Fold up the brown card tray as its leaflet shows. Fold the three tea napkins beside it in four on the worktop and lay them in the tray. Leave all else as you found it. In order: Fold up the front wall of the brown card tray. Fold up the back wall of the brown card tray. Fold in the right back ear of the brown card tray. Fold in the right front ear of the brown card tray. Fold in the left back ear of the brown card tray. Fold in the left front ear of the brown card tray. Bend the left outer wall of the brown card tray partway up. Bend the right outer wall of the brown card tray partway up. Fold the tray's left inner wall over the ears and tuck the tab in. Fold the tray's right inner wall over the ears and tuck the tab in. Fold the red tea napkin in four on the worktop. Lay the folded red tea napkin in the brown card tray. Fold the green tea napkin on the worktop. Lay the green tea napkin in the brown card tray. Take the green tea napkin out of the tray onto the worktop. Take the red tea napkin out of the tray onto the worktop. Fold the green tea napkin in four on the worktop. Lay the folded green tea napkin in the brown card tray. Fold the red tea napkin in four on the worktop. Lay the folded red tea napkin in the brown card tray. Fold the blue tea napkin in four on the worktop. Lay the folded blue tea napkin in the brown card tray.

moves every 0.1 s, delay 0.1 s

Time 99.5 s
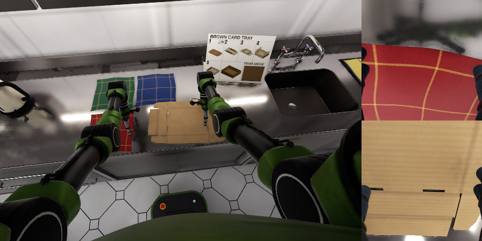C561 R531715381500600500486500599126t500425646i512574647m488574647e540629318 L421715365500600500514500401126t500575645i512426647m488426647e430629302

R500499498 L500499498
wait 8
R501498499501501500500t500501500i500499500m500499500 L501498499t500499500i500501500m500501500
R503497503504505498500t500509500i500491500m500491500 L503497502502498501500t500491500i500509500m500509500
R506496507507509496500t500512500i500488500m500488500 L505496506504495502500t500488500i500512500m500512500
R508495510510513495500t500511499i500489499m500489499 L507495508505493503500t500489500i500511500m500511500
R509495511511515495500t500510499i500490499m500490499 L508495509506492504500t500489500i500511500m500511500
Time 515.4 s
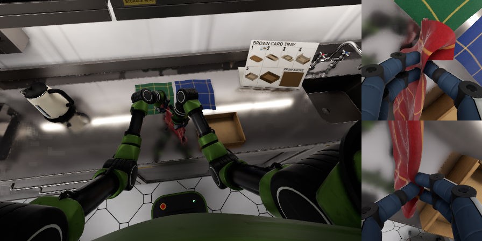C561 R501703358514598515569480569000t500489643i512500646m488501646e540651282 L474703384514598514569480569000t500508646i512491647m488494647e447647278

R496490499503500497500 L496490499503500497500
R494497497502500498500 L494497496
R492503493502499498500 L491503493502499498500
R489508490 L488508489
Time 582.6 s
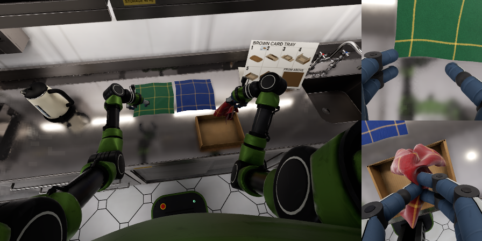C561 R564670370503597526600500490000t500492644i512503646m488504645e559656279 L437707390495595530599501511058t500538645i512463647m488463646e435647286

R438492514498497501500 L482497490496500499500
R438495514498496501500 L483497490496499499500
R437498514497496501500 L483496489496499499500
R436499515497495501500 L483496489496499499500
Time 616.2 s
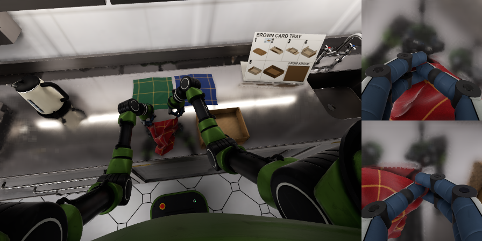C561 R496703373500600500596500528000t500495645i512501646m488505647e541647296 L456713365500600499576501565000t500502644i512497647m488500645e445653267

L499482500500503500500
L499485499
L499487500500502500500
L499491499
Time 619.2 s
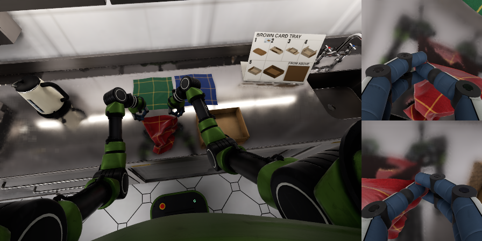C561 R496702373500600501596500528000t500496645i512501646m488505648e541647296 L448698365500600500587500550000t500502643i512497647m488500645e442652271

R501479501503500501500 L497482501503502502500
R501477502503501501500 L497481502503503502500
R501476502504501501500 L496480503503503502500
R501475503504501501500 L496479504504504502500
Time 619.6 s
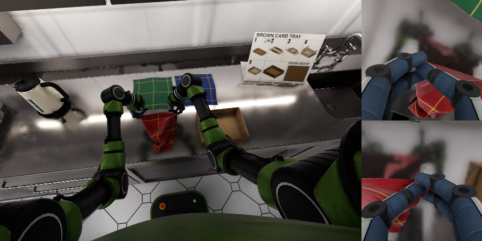C561 R496696374499600504596500528000t500495645i512501646m488505648e541647295 L447692366498600504588500548000t500501643i512497647m488500645e442652271

R501474504505501501500 L496477504504504502500
R501472505505501501500 L496475505505504502500
R501470506505501502500 L495474506505504503500
R501468507506501502500 L495472507505504503500
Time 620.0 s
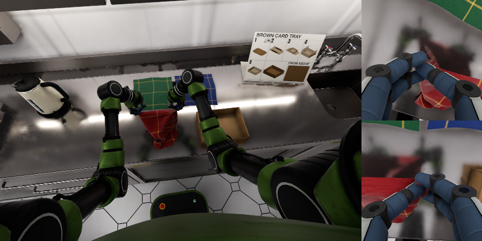C561 R496688376498600509596500527000t500495645i512501646m488505648e541647294 L445685368497600508590500544000t500501643i512497647m488500645e441651272

R500467509506501502500 L495471509505505503500
R500466510506501501500 L495470510506505503500
R500466511507502501500 L494469511506506503500
R499465512507502502500 L494468513507506503500
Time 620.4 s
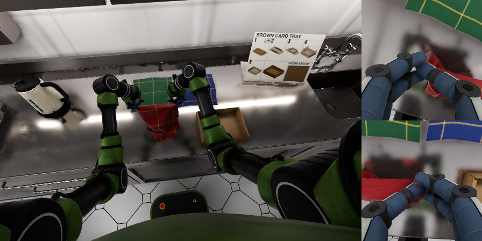C561 R496678379496599515597500526000t500495645i512501646m488505648e541647295 L444677371494599514592500540000t500501643i512497647m488500645e441650275

R499465514508502502500 L493467515507507503500
R498464517508502502500 L493467517508507503500
R498465520508502502500 L493467519508507502500
R497466521508502502500 L493468520508506502500
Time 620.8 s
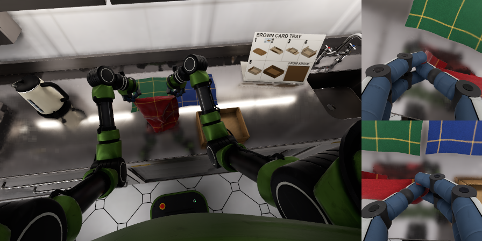C561 R495667384494597523597500523000t500496645i512500646m488504647e541646298 L442667376492597522595500533000t500501643i512497647m488500645e440648279

R498468521508503501500 L493469520507506502500
R498469521507503501500 L494471520507505502500
R498471519507503501500 L494472519507505502500
R498473518507502501500 L495474517506504502500
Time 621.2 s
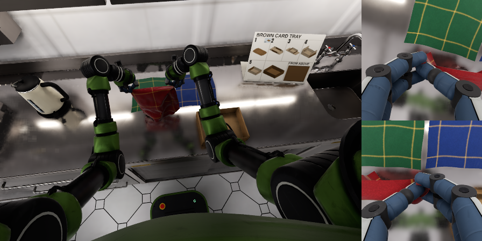C561 R494657391493595531598500521000t500496645i512500646m488504647e539643302 L440657383492595530596499527000t500501643i512497647m488500645e439645285

R499475517506502501500 L495475516506504502500
R499477516506502501500 L496478515506503502500
R499479515505502501500 L496479514506503502500
R499481513505502501500 L496481513505503502500
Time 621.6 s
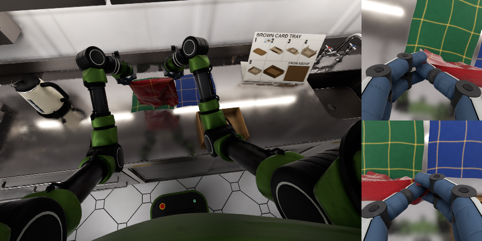C561 R493650397493593537598500518000t500496645i512500646m488504647e538640306 L439650388492593537598499522000t500501643i512498647m488500645e438642289

R499483512505502500500 L496482512504502501500
R500485511504502500500 L497484511504502501500
R500486511504502500500 L497486510504501501500
R500486510504502500500 L497486510504501501500
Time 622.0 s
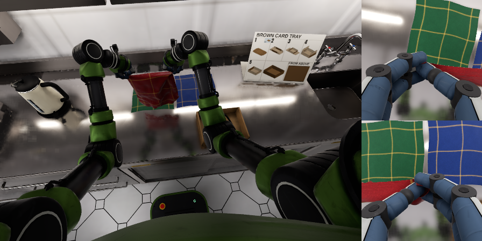C561 R493641397493591542599500516000t500496645i512500646m488504647e537635304 L438641389493591541598500519000t500501643i512498647m488500645e436636289

R500488509 L497488509503501501500
R501491506502501500500 L498491506
hold
R502498501501500500500
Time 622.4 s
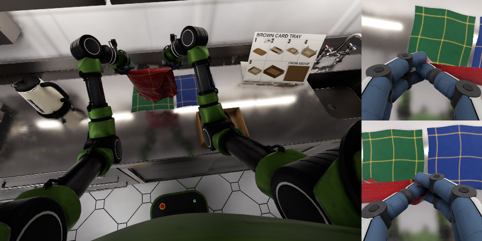C561 R493638400494589544599500514000t500496645i512500646m488504647e536633306 L438638392493589544599500517000t500501643i512498647m488500645e436634292

hold
hold
hold
hold
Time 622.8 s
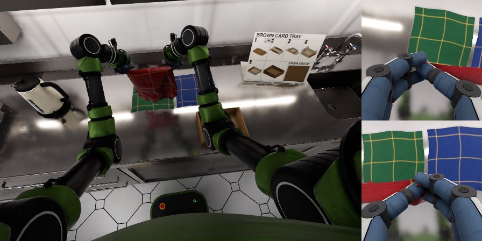C561 R493637400493589545599500514000t500496645i512500646m488504647e536633306 L438637392493589544599500517000t500501643i512498647m488500645e436634292

hold
hold
hold
hold
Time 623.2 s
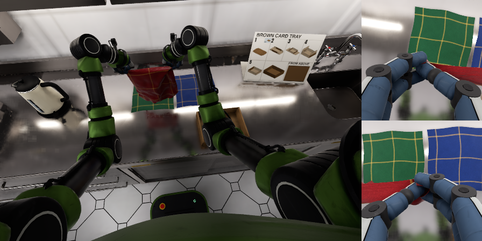C561 R493637400493589545599500514000t500496645i512500646m488504647e536633306 L438637392493589544599500517000t500501643i512498647m488500645e436634292

hold
hold
hold
hold
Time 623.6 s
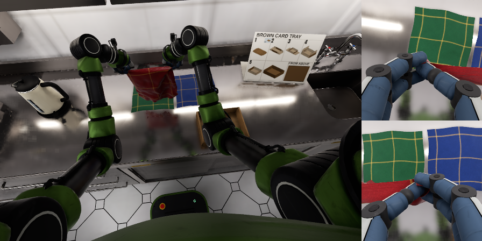C561 R493637400493589545599500514000t500496645i512500646m488504647e536633306 L438637392493589544599500517000t500501643i512498647m488500645e436634292

R502505499 L499505498
R501511498 L499511498
R501516497499501499500 L500516497
R501518497 L500518497499500500500
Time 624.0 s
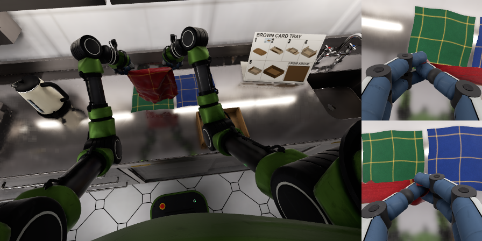C561 R493639400493589545599500514000t500496645i512500646m488504647e536633306 L438639392493589544599500517000t500501643i512498647m488500645e436634291

R501519496 L500519496
R502520495499500499500 L501519495498500500500
R502521494498500499500 L501520494
R502521493 L501521493498499500500
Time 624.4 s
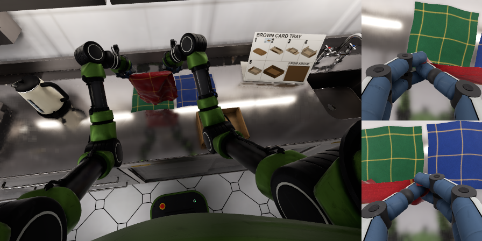C561 R493645399494590544599500514000t500496645i512500646m488504647e536635304 L438645391493590543599500517000t500501643i512498647m488500645e436636289

R502522492498500500500 L501522492
R502523491498500500500 L501522491498500500500
R503523489497500499500 L501523488497500500500
R503524486497500499500 L502524486497500500500
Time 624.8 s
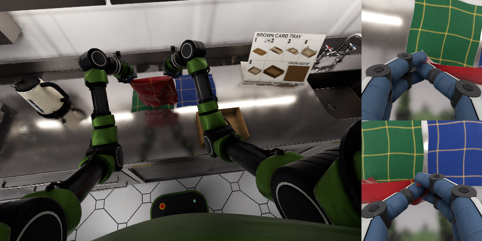C561 R493651397494591542599500514000t500496645i512500646m488504647e537637301 L438651389493591542599500517000t500501643i512497647m488500645e436638286

R504525483496500499500 L502525483496500499500
R504526480496500499500 L503526480496500499500
R504527477495500499500 L503526477495500499500
R505528474495500499500 L503528474495499499500
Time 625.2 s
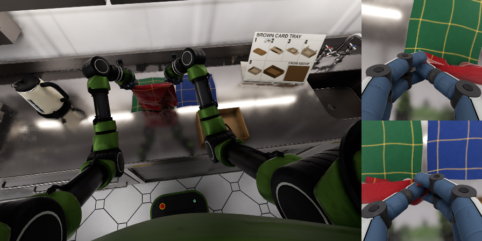C561 R493662396495592538599500514000t500496645i512500646m488504647e539643302 L439662388493592538598500518000t500501643i512497647m488500645e438644286

R505529471495500499500 L503529471495499499500
R505530470495500499500 L504530469494499499500
R505531468494500499500 L504531468494500499500
R506532467494500499500 L504532467494500500500
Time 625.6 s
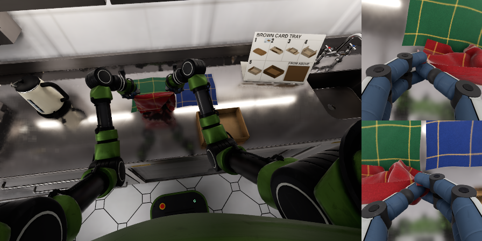C561 R494671388495594534599500514000t500496645i512500646m488504647e541647295 L440671380494594533598500518000t500501643i512497647m488500645e439648279

R506533465494500499500 L505533466494500499500
R506535463493500499500 L505534464493500499500
R506535461493500499500 L505535461493500499500
R507535460493500499500 L505535459493500499500
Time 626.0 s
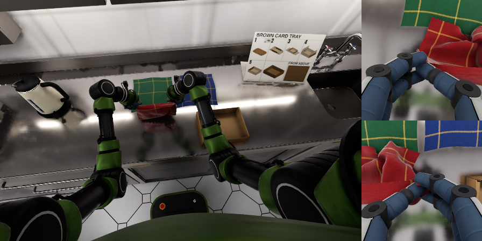C561 R496681378496596527599500514000t500496644i512500646m488504647e543651287 L441681370495596527598500518000t500501643i512497647m488500645e440651271

R507534459493500499500 L506535458493500499500
R507534459493500498500 L506534458493500499500
R507533459493500498500 L506532459493499499500
R507531460493499498500 L505530460493499499500
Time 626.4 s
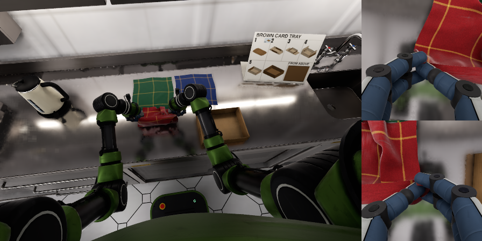C561 R498691366497598520599500514000t500496644i512500646m488504647e546654279 L443691358496598520598500518000t500501643i512497647m488500645e442654261

R507528461494499499500 L505528461493499499500
R506526462494500499500 L505526462494500499500
R506524463494500499500 L505524463494500499500
R506523464494500499500 L505523464494500499500
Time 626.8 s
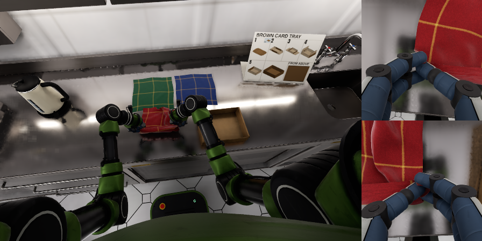C561 R499700355498599514599500514000t500496644i512500646m488504647e549656270 L445700346497599514598500518000t500501643i512497647m488500645e443656252

R506521466494500499500 L504521466494500499500
R506519468494500499500 L504519468494500499500
R505517470495500499500 L504516470495500499500
R505515472495500499500 L504514472496500500500
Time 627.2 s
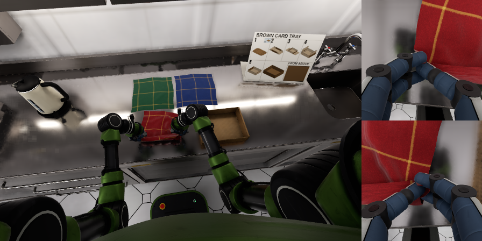C561 R501706345499600508599500514000t500496644i512500646m488504647e551657264 L446706337499600508598500518000t500501643i512497647m488500645e444657245

R504512474 L503512474496500500500
R504510476497500499500 L503510476
R504507478497499499500 L503508478497500500500
R504506480 L502506480497499499500
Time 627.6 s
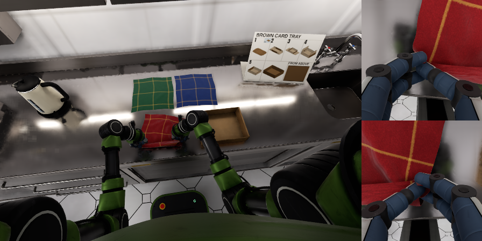C561 R502710337500600504599500514000t500496644i512500646m488504647e553657258 L447710329499600504598500518000t500501643i512497647m488500645e445657239

R503505482497500500500 L502505482
R503505483 L502504483497500499500
R503504484498500500500 L502504484498500500500
R503503485498500500500 L502503485498500500500
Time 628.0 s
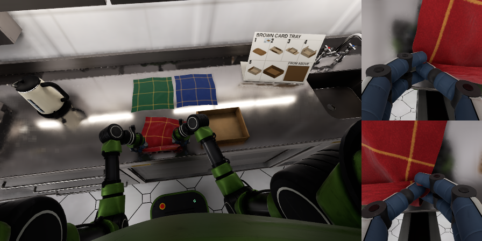C561 R503711332500600502599500514000t500496644i512500646m488504647e555657255 L448711324500600502598500518000t500501643i512497647m488500645e446657235

R502502489
L501501492
L500500496
hold
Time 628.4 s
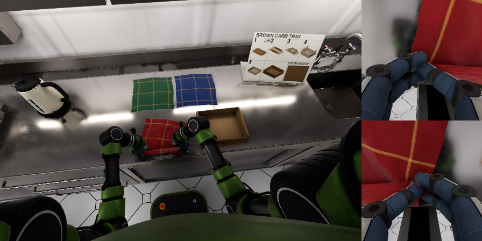C561 R503712329500600501599500514000t500496644i512500646m488504647e556657253 L449712321500600500598500518000t500501643i512497647m488500645e446657233

hold
R502496496500501499500 L500496499501501501500
R502491493501503499500 L501491499
R503487491502505500500 L501487499502502501500
R502486491502506500500 L501486500502502500500
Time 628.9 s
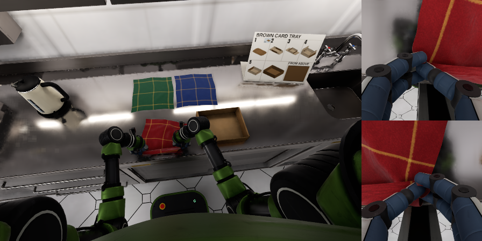C561 R503711329500600501599500513000t500496644i512500646m488504647e556657252 L449711321500600501599500517000t500501643i512497647m488500645e447657232

R502486492503506500500 L501486500502502500500
R502486493503506500500 L501485501502502500500
R502485494503505500500 L501485502503502501500
R502484495503505500500 L502484504503502501500
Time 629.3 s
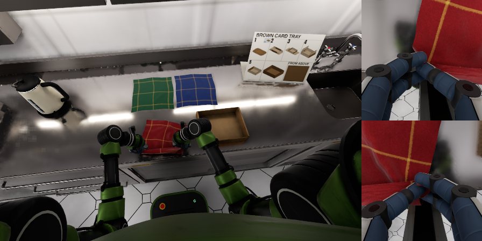C561 R504707327500600504600500507000t500496644i512500646m488503647e558657248 L449707322500600503599500515000t500501643i512497647m488500645e446657232

R502484496503505500500 L502484504503502501500
R502483497503505500500 L502483505503502501500
R502483497503504500500 L502483506503502500500
R502483497503504500500 L502483507503502500500
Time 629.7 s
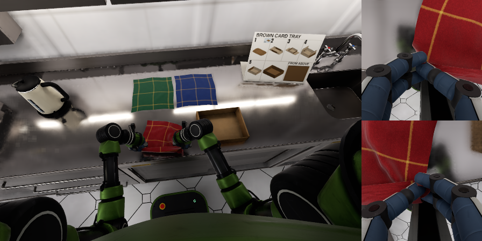C561 R504702326500600507600500501000t500496644i512500646m488503647e559657245 L449702323499600506599500513000t500501643i512497647m488500645e446657233

R502483498503503499500 L501482509503501500500
R502482500503502499500 L501482510504501501500
R501480502504501500500 L501480513504500501500
R501479505504500500500 L501479517504500501500
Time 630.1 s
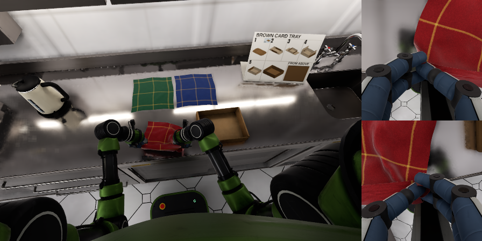C561 R504697326501600510600499498000t500496644i512500646m488504647e560656244 L450697326499600510599500511000t500501643i512497647m488500645e446657235

R500479509505500500500 L501479521504500501500
R500480512 L500480525504500500500
R500483515504500499500 L500483527504500500500
R500487517 L500487530
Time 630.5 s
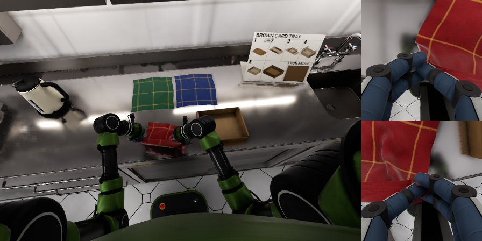C561 R504690328501599515600500497000t500496644i512500646m488504647e560657245 L450690332498599514599501511000t500501643i512497647m488500645e445657240

R501493521 L501493531
R502498525501500500500 L502498532
R504504530 L503503534501500500500
R505507534 L504506535
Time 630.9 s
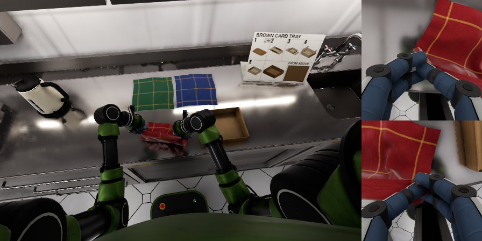C561 R505687334501599517600499497000t500496644i512500646m488504647e557657250 L450687342498599516599500511000t500501643i512497647m488500645e444657249

R506510536 L505509535
R506511535 L505511534
R505513532 L505513531
R505514529500500500500 L504514528500500501500
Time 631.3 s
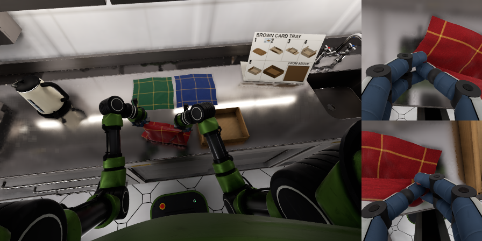C561 R506690345501599517600499497000t500496644i512500646m488504647e553657258 L452690353498599516599500511000t500501643i512497647m488500645e443655258

R504516526499500500500 L504516525499500500500
R504518524498500500500 L503518523498500500500
R504520522497500500500 L503520521497500500500
R503521519496500500500 L502520519497500500500
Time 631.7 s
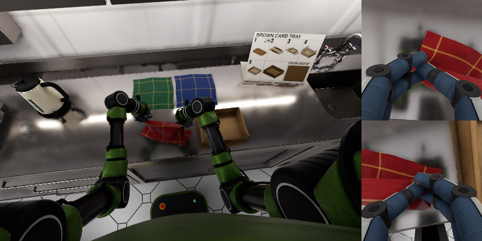C561 R507695354501599516600499497000t500496644i512500646m488504647e551657264 L453695361498599515599500511000t500501643i512497647m488500645e443653265

R503520517496500500500 L502520517496500500500
R503520514496500500500 L501520513
R502519511497500500500 L501519511497500499500
R502518508497500500500 L501518508497500499500
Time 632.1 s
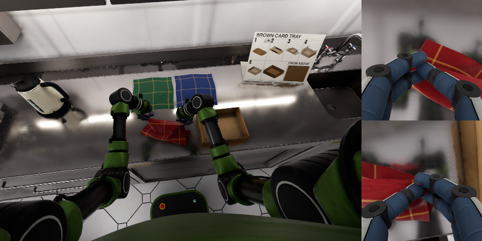C561 R508701360501599511600499497000t500496644i512500646m488504647e550656270 L454701367498599511599501511000t500501643i512497647m488500645e443651272

R501516507497500500500 L501516507497500500500
R502515505 L501515506497500500500
R501515505497500500500 L501514505
R501514504 L500514504498500500500
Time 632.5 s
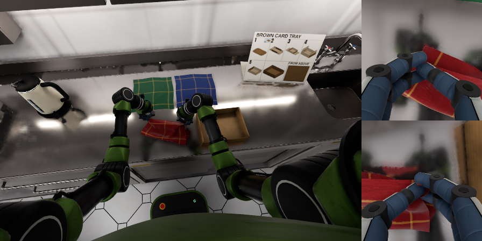C561 R508706362501600508600499497000t500496644i512500646m488504647e549655274 L454706370499600508599500511000t500501643i512497647m488500645e443649277

R501514504498500500500 L500514503498500500500
R501513503498500500500 L500513503498500500500
R501513502498500500500 L500512502497500500500
R501512501498500500500 L500511501
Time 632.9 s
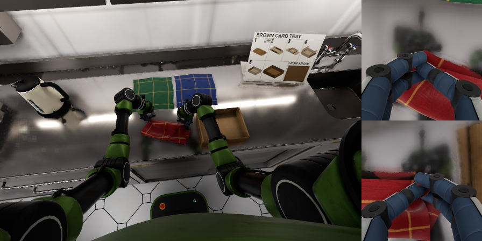C561 R508711364501600505600499497000t500496644i512500646m488504647e548654277 L454711371499600505599501511000t500501643i512497647m488500645e443648280

R501509500498500500500 L500508501
hold
hold
hold
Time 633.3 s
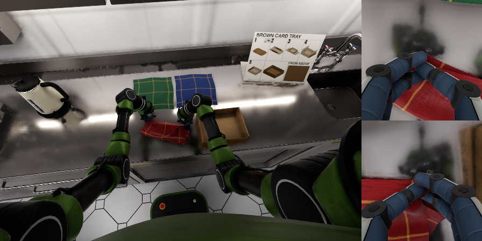C561 R509714365501600503600499497000t500496644i512500646m488504647e548654278 L454714372499600503599501511000t500501643i512497647m488500645e443647282

hold
R500494499501498500500 L499493498501499500500
R500487499502497500500 L499487498502499500500
R499481499504496500500 L499480498503499500500
R499477499504496500500 L498477498504499500500
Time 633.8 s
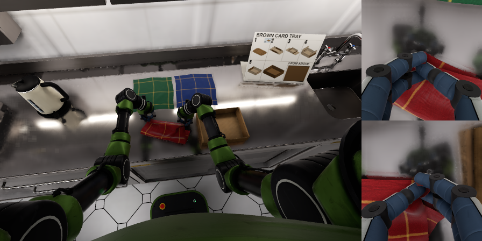C561 R509713365501600504600499499000t500496644i512500646m488504647e548654278 L454713372499600504599501512000t500501643i512497647m488500645e443647281

R499475500505496500500 L498473498504499500500
R498473501505496501500 L497472498505499500500
R498470502505496501500 L496469499505499500500
R497467504506496501500 L496467500506498501500
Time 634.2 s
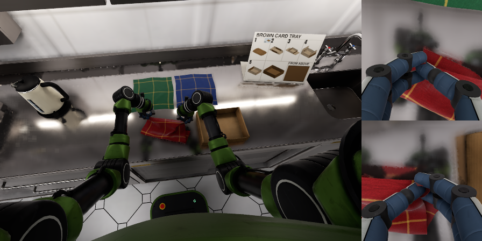C561 R508705365500600509600500503000t500496644i512500646m488504647e548654277 L454705372499600508599500513000t500501643i512497647m488500645e443648278

R496464505507496500500 L495463500507498501500
R495461507508497500500 L494461499507499501500
R494458508508498500500 L493457499508499501500
R493456510509499501500 L492455500509500501500
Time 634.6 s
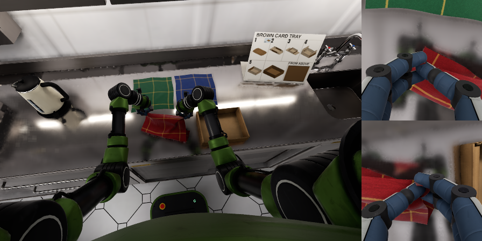C561 R507695367499599516600500507000t500496644i512500646m488504647e548654277 L453695372498599515599500514000t500501643i512497647m488500645e443650275

R492454513510499501500 L490452502510500502500
R490452516511499501500i500480488 L489451504511500502500
R488450520511500501500 L488450506511500502500
R487450523511500501500 L487451507511500502500
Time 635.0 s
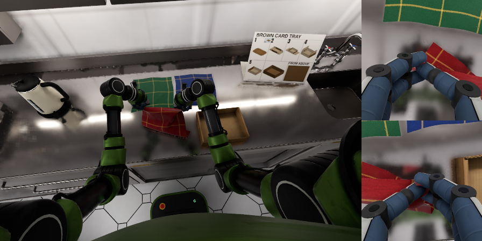C561 R504681371498597526600500508000t500496644i512500645m488504647e547654280 L450681373497597525599500514000t500501643i512497647m488500645e442650274

R486453524510500501500 L486453508510500502500
R487456525510500500500 L486456509509500501500
R487461523508500500500 L487461510508500501500
R488465521507500500500 L488465511507500501500
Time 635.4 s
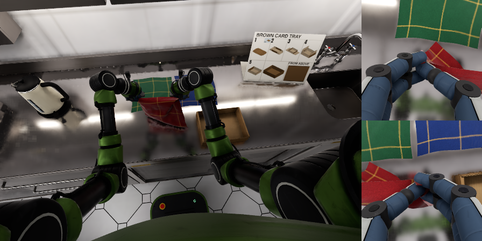C561 R500666379497593536600500508000t500496644i512500645m488504647e544651286 L446666376495593536599500514000t500501643i512497647m488500645e441650275

R489469520505500500500 L489470511505499501500
R490473518505500501500 L490473511504499501500
R491476517 L491476511503500501500
R492479516503500501500 L492479510503500501500
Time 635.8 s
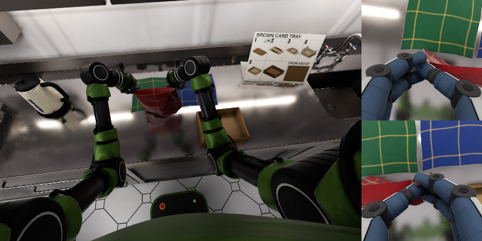C561 R496656386497591542600500508000t500496644i512500645m488504647e541648293 L442656380494591542599500515000t500501643i512497647m488500645e439648280

R492481515503500500500 L492481510
R493484513 L493484509502500500500
R495488509 L495488507
hold
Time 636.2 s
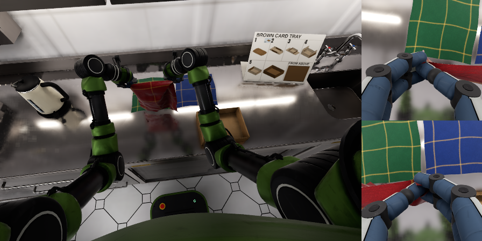C561 R494650391496589545600500508000t500496644i512500645m488504647e539645298 L440650384494590544599500515000t500501643i512497647m488500645e438645284

hold
L500498499
hold
hold
